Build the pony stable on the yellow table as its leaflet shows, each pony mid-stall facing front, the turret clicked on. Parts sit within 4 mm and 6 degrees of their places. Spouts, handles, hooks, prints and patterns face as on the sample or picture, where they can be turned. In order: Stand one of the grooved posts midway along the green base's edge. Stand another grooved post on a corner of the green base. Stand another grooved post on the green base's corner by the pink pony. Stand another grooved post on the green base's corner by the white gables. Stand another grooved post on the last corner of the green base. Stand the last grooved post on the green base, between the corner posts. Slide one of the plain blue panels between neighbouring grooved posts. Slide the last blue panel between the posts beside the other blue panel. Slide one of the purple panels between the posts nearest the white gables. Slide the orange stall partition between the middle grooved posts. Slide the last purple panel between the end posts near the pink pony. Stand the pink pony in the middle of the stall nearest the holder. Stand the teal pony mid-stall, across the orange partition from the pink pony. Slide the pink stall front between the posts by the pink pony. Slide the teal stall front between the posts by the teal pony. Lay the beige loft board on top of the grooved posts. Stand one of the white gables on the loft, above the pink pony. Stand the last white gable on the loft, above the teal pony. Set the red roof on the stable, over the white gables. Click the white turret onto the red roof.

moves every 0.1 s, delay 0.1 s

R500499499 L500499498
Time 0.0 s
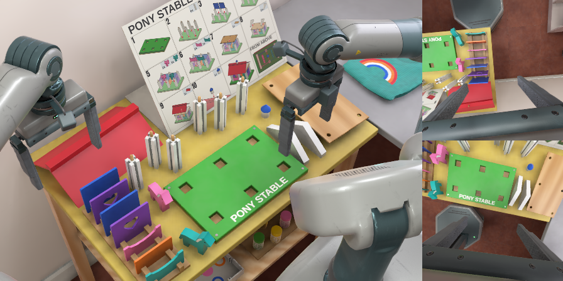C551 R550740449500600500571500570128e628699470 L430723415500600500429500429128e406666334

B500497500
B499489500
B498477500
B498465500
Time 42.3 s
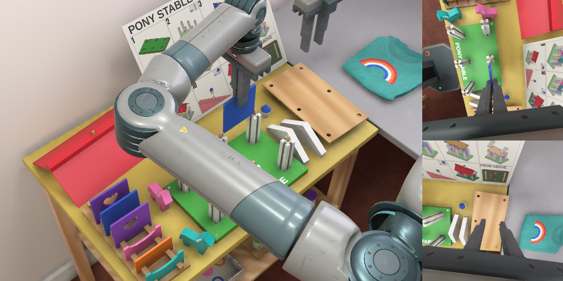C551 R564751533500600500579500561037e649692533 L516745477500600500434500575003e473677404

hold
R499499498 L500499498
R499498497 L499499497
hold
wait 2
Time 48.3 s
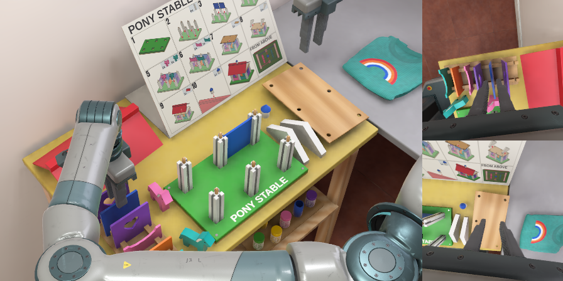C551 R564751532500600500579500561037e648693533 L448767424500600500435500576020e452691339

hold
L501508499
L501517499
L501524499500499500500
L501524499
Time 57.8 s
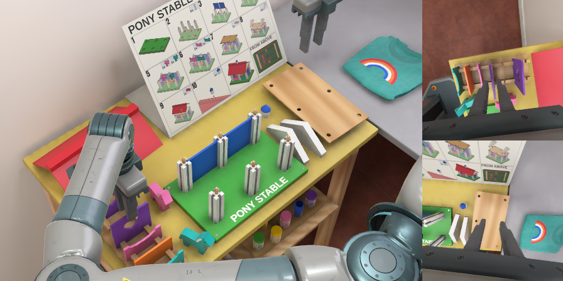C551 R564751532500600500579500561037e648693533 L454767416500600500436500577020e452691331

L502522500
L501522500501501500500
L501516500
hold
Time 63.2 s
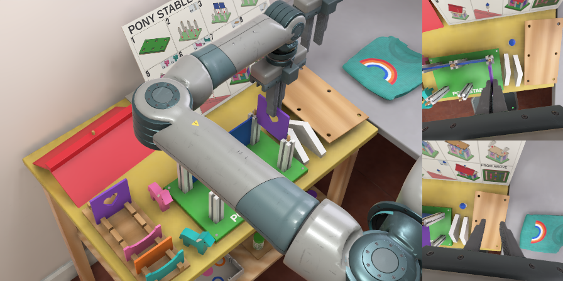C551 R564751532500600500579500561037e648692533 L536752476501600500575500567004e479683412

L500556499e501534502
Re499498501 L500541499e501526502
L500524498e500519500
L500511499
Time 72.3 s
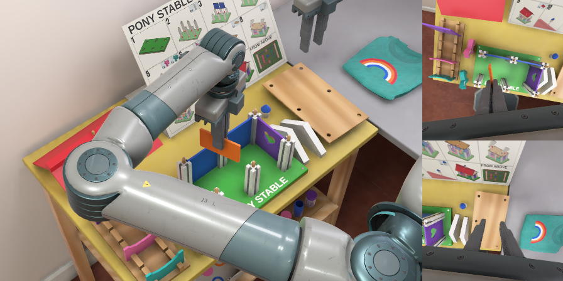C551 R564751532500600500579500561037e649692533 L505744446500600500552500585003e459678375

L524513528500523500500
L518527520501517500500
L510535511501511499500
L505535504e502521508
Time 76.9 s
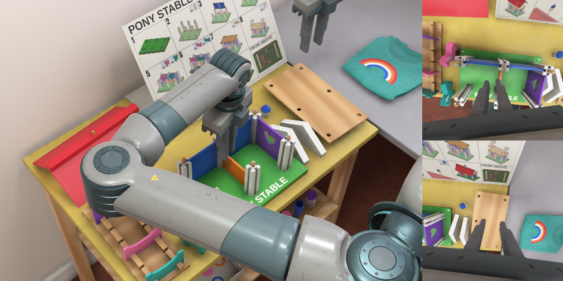C551 R564751532500600500579500561037e649692533 L507763454500600500554500584020e460691383

L452485482500474500500
L451489482500475500500e490492466
L451492482500475500500
L451494481500475500500
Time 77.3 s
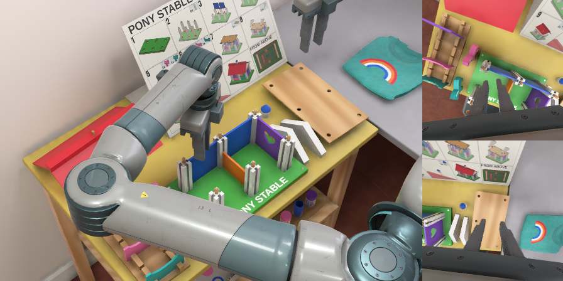C551 R564751532500600500579500561037e649692533 L492758449500600500528500596020e456688372

L451496481500474500500
L450498481500474500500
L449499481500474500500
L449499482500475500500
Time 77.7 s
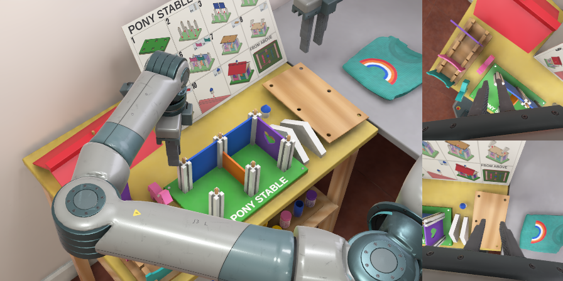C551 R564751532500600500579500561037e649692533 L477756444500600500501500600020e454687362

L449500481500475500500
L450501481500475501500
L451503481500474501500e498502482
L451506482500474501500e499501484
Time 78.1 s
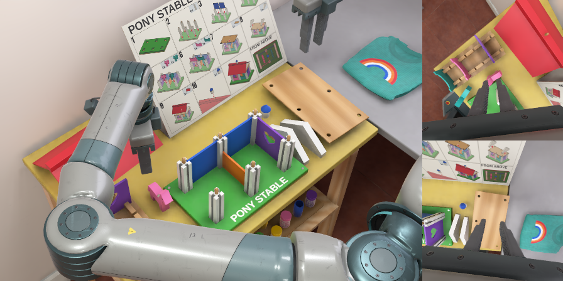C551 R564751532500600500579500561037e649692533 L461756439501600500474500597020e453688353

Re498502501 L454513483500474500500
L458520485500475500500e499510491
L469524489500479500500
L480526492500483501500
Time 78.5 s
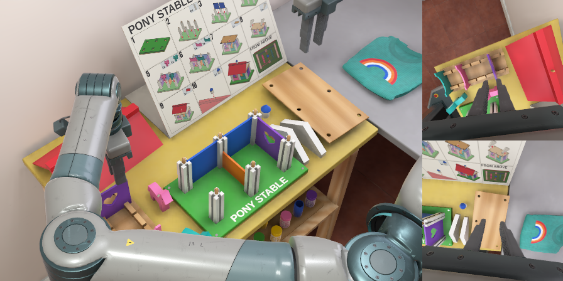C551 R564751532500600500579500561037e649693533 L448759434501600500451500587020e452688348

L490518495500489501500
L496510498
hold
hold
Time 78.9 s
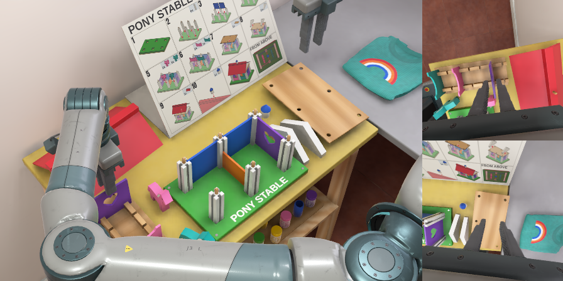C551 R564751532500600500579500561037e649693533 L441766432500600500437500577020e452692347

hold
L501499499
hold
hold
L502498500
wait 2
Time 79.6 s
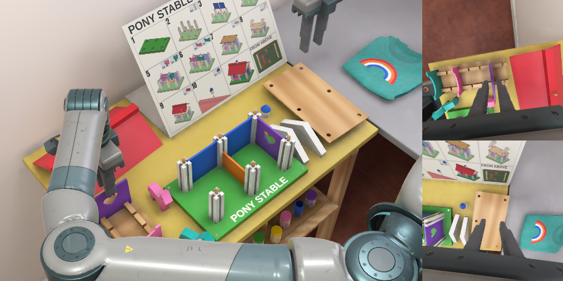C551 R564751532500600500579500561037e648693533 L441767432500600500436500577020e452692347

L501499499
hold
hold
L501508499
L501516499
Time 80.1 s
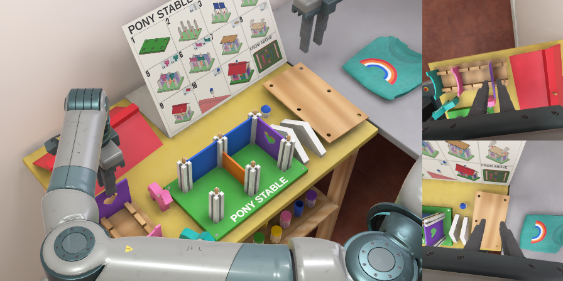C551 R564751532500600500579500561037e648693533 L441767432500600500436500577020e452692347

L501522499
L501522500
L501516500
hold
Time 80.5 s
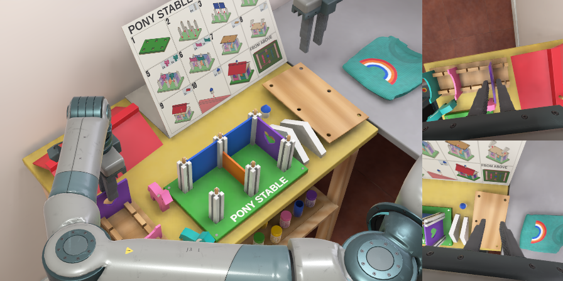C551 R564751532500600500579500561037e648693533 L441773432500600500436500577020e452695348

hold
L501500499500500500479
hold
hold
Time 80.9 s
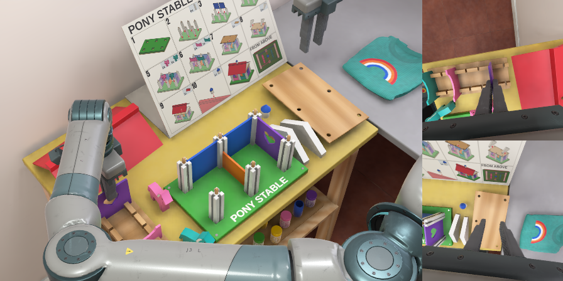C551 R564751532500600500579500561037e648693533 L441775432500600500436500577004e452697348

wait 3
L500490499
L500478499
Re497501501 L500462499e500481501
L502452499500502500500
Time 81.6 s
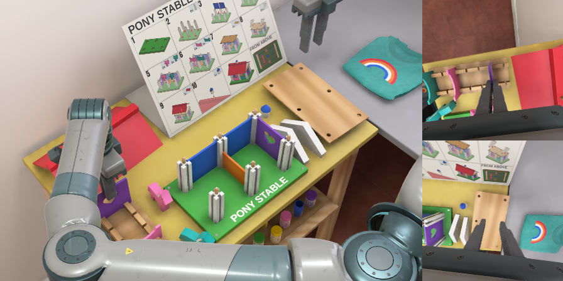C551 R564751532500600500579500561037e648693533 L441773432500600500436500577004e452696348

L508453501500509500500
L516460501500517500500
L523470502500523500500
L528476503500525500500
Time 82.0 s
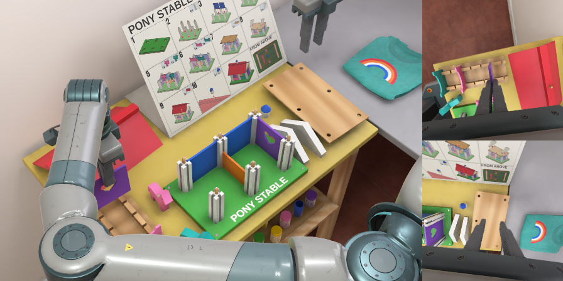C551 R564751532500600500579500561037e648693533 L443759432500600500441500581004e452689347

L531481503500526500500
L532483503500527500500
L533484504500527500500e501491508
L533484503500527500500
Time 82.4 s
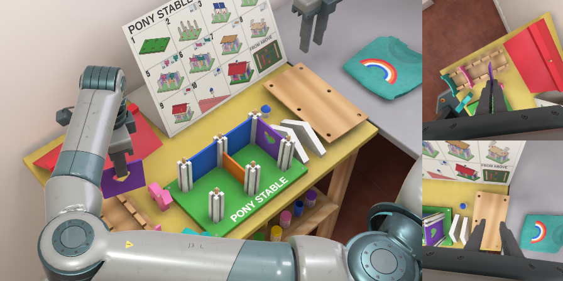C551 R564751532500600500579500561037e648693533 L452753433500600500466500594004e452686348

L533484503500527499500
L534485503500527499500
L533484504500527499500
L533485504500527500500
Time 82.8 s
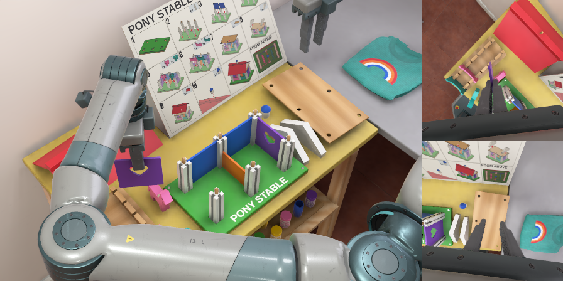C551 R564751532500600500579500561037e648693533 L460749434500600500490500600004e453684349

L533484504500527500500
L534484503500527500500
L534484503500527500500e503490515
L534485503500527500500
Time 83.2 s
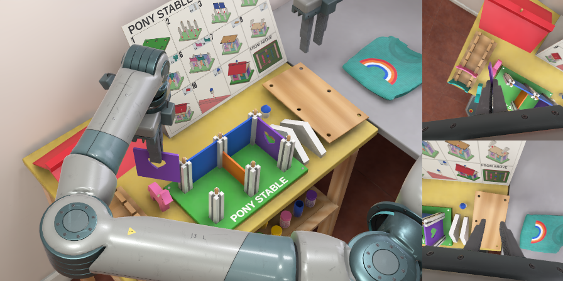C551 R564751532500600500579500561037e648693533 L472744436500600500523500597004e453682353

L533485503500527500500
L533485503500527500500
L533486503500527500500
L533488503500526499500
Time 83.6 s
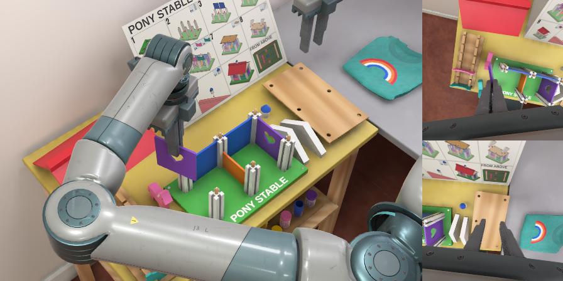C551 R564751532500600500579500561037e648693533 L481740437500600500547500588004e454679357

L529498503499524499500
L524509502500520499500
L515520501500513500500
L509525500
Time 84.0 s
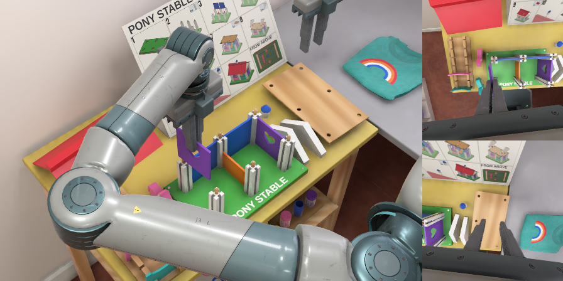C551 R564751532500600500579500561037e648693533 L490737438500600500569500572004e455678362

L504520499
hold
hold
hold
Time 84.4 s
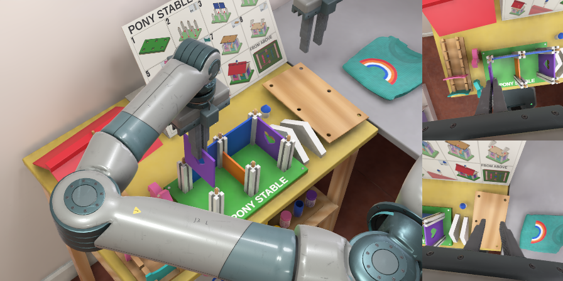C551 R564751532500600500579500561037e648693533 L493744438500600500575500566004e455682363

hold
hold
hold
L500499499
L499499499
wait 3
L500502499
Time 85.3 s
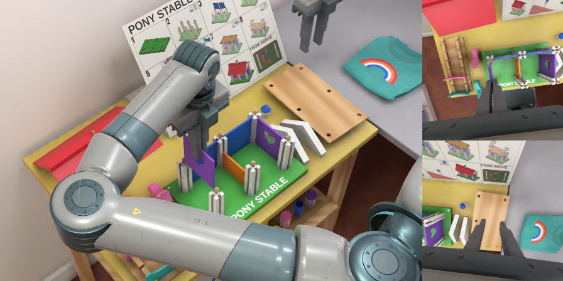C551 R564751532500600500579500561037e648693533 L493745438500600500575500566004e455682363

L501506498
L501509498e500504501
L501514498e499506499
L500526499e499513501
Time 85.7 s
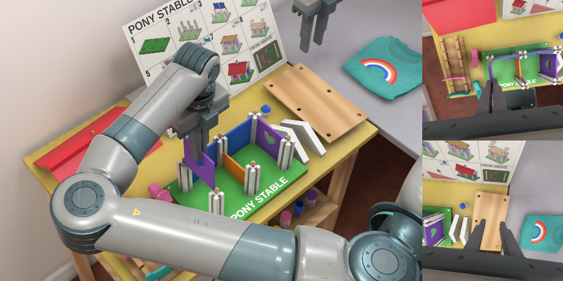C551 R564751532500600500579500561037e648693533 L493747438500600500575500566004e455683362

L500541499e499524502
L500557499e498534501
Re498500499 L500564499e500538502
L501557499e500533501
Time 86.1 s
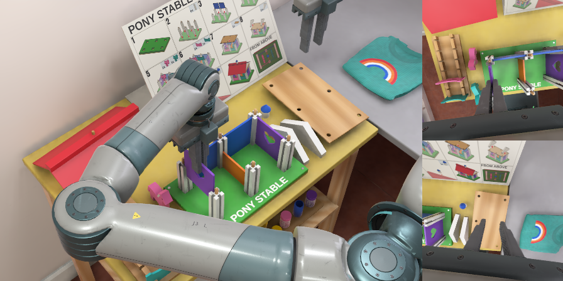C551 R564751532500600500579500561037e648693533 L493759438500600500575500566004e454688363

L501542499
L501524499
hold
hold
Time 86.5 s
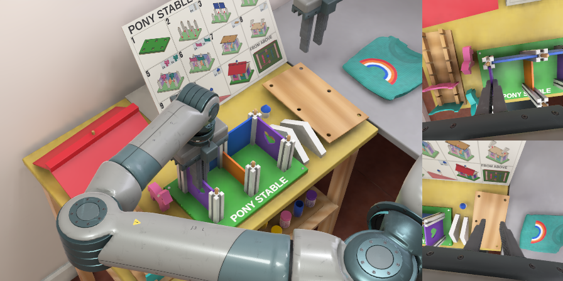C551 R564751532500600500579500561037e649692533 L493773438500600500575500566004e454697363

hold
hold
L500499499
hold
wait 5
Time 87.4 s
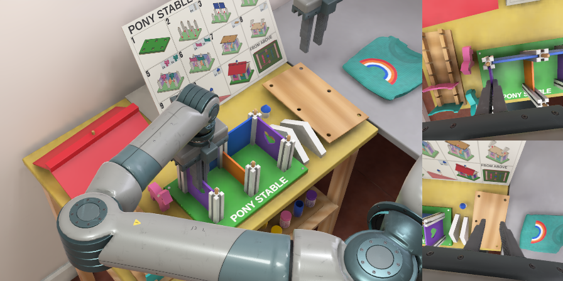C551 R564751532500600500579500561037e649692533 L493773438500600500575500566004e454697363

hold
L500499499500500500513
hold
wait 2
L501497499
